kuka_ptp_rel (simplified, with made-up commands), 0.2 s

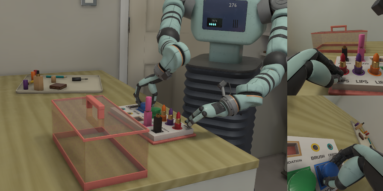R joints 67 -1 -19 37 43 -138 167, 587 -129 848, 0 0 -100, -1 -100 0, 30, tips 12 16 104, 20 58 105, 5 59 105. L joints 51 10 -8 41 91 -44 -10, 669 56 840, 8 -74 -66, -96 12 -25, 0, tips 10 -34 103, 19 -38 104, 3 -42 105. Torso joints 263. Base. Camera 1614 346 1195, -87 -41 -27, -43 90 4

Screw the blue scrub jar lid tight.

R: PTP_REL {A1 -0.16, A2 -0.02, A3 0.17, A4 0.38, A5 0.04, A6 -0.43, A7 0.19}
R: GRIP(15.5)
